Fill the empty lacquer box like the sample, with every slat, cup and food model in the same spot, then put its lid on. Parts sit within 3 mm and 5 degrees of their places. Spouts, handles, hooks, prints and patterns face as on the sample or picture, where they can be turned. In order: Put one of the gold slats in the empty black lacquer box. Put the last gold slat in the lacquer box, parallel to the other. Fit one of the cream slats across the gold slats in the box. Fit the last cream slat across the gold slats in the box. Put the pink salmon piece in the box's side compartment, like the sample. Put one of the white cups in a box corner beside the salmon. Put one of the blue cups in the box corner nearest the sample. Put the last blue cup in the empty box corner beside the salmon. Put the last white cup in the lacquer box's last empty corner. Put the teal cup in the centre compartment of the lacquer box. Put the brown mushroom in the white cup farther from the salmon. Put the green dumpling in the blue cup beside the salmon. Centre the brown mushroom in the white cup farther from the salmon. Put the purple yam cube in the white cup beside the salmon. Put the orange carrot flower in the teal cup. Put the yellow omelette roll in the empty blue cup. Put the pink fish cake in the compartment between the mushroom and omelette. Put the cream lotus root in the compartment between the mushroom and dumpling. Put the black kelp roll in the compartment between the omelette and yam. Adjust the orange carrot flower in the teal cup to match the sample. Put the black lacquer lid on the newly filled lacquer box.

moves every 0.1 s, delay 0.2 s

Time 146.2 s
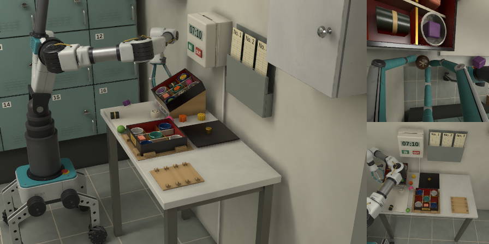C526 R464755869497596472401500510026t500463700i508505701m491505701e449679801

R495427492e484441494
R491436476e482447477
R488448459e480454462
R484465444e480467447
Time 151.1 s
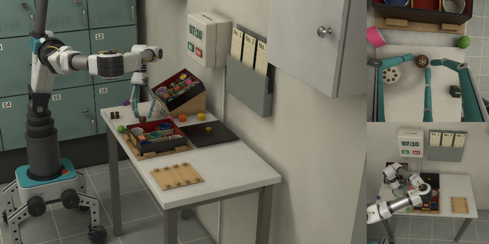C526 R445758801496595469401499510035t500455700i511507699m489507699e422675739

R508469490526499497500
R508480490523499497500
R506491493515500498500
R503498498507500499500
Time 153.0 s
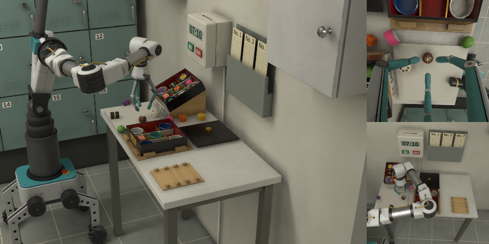C526 R449748800500600500400500509045t500470700i525515699m475514700e405684723

R498524501501500499500
R498526500
R498523500
R499517500500500500500
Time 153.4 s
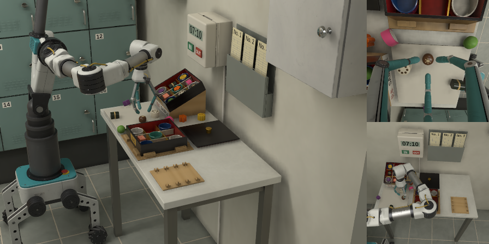C526 R449752800500600500400500509046t500470700i525515699m474515700e404685723

R499512501
hold
hold
hold
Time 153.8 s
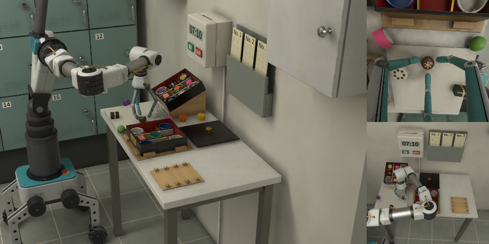C526 R449759800500600500400500509046t500470700i525515699m474515700e404686723

hold
Rt500504500i498499500m503498500
Rt500506500i496498500m504497500
Rt500506500i496498500m504497500
Rt500506500i496498500m505497500
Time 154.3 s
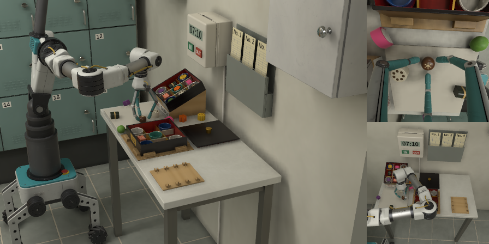C526 R449760800500600500400500509044t500472700i525514699m475515700e404686723

Rt500506500i496497500m505498500
Rt500506500i496497500m505498500
Rt500501500i500499500m501500500
Rt500506498i493496498m507496498
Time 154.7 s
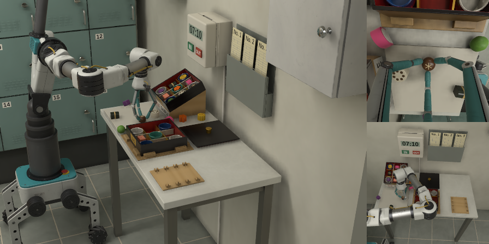C526 R449760800500600500400500509031t500480700i520512700m481511700e404686723

Rt500508497i490494497m509494497
Rt500509497i489494497m510494497
Ri490494497m509494497
Rt500507498
hold
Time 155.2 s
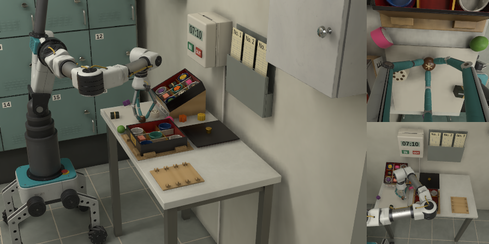C526 R449760800500600500400500509027t500482699i519511700m483510700e404686723

hold
R499497500
R499494500
R499489500
R500484499
R504474494i495497498
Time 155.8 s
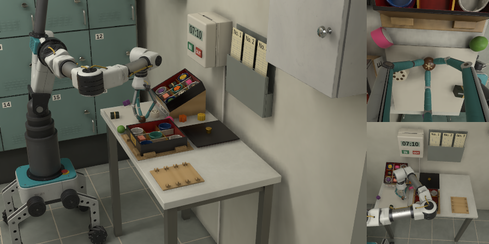C526 R449759800500600500400500509024t500483699i518511699m484509699e404686723

R510464485t500504499i496498499m505498499
R519462471500501500500t500505499i495497499m505498499
R524469462t500499502i502501503m498501503
R520481469t500498503i502501503m498501503
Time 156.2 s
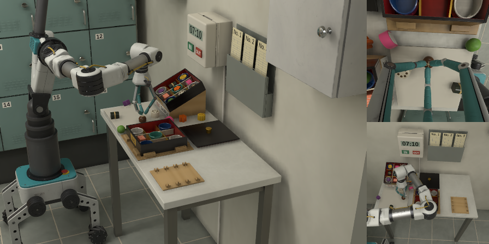C526 R451751797500600500400500509005t500491697i509505696m493504696e402686722

Rt500500502i501500502m500500502
Rt500503501i497498501m503498501
Rt500505500i497498500m504498500
Rt500505500i496498500m504498500
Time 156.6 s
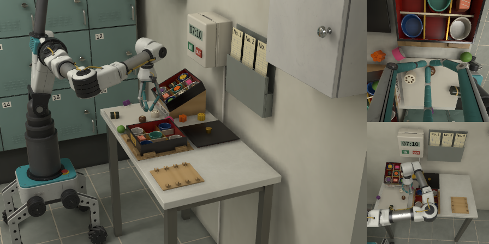C526 R457745788500600501401500510006t500491699i509505699m492504699e400687721

Rt500505500i496498500m504498500
R498494501i496498500
R497490503t500505498i496497498m505496498
R490488512t500507497i493496497m508495496
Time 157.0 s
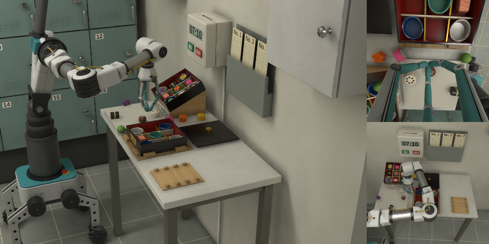C526 R457745788500600500401500510000t500495700i506504700m495504701e400687721

R483491523
R477501531
R476512533m507495497
R481517526500499500500
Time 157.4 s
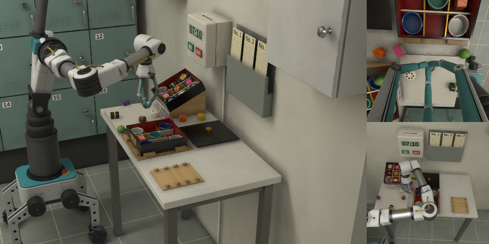C526 R454742792500600500401500510000t500496700i506504700m496504700e401686721

R488517516
R494512507t500506498
hold
Rt500505498
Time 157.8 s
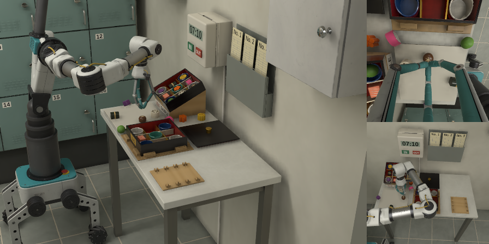C526 R449747799500600500400500509000t500496700i506504700m496504700e404685723

Rm507496497
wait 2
Rt500491498i509505499m491505498
Rt500492498
Rt500489500i510506500m489506500
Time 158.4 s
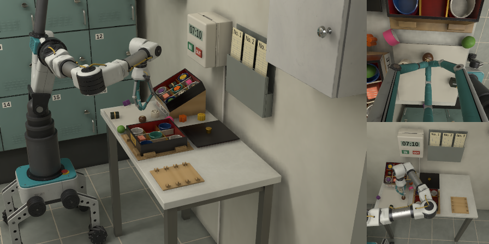C526 R449748800500600500400500509000t500495700i506504700m495504700e404685723

Rt500486502i513507501m486507502
Rt500486501m488506501
Rt500489500i507504500
Rt500495500
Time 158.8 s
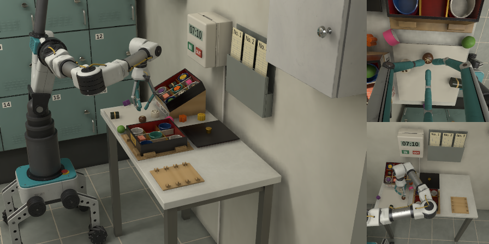C526 R449748800500600500400500509033t500478699i520512699m480512700e404685723

hold
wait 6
R499503502500501500500t500499500i501501500m499500500
R499508502500502500500
R499517501500504500500
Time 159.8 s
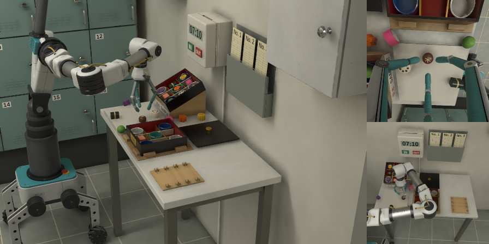C526 R449749800500600500400500509045t500471700i525515699m475515699e404685723

R499523501499505500500
R498525500
R499522501
R498516500
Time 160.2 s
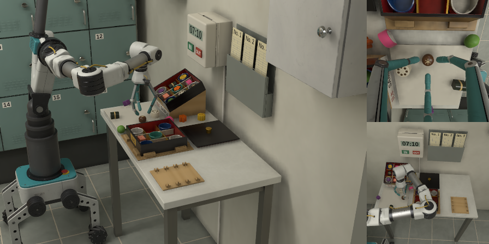C526 R449754800500600500401500513047t500470700i526515699m474515699e404686723

R499511500
hold
R499503501
R499500501
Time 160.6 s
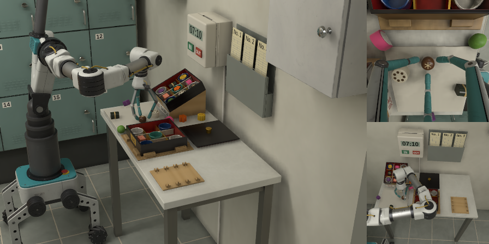C526 R449760800500600499401500514047t500470700i526515699m474515699e405687723

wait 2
Rt500503500i498498500m502499500
Rt500505500i496497500m504498500
Rt500505500m504498500
Rt500505500i496498500m504498500
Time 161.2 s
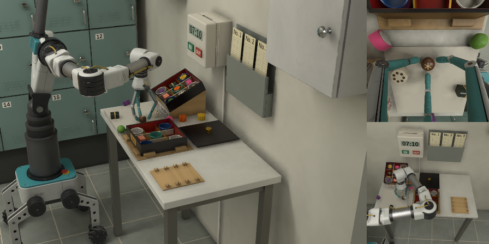C526 R449760800500600499401500514042t500473699i524514699m476514699e405687723

Rt500505500i496498500m504498500
Rt500505500i496498500m504498500
Rt500500499i501500500m504498500
Rt500502499i497498499m502498499
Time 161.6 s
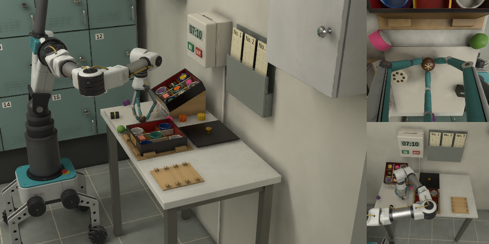C526 R449760800500600499401500514032t500478700i520512700m480512700e405687723

Rt500507498i491495497m507496497
Rt500508498i489494497m508495497
Ri491494497m507496498
hold
Rt500506499
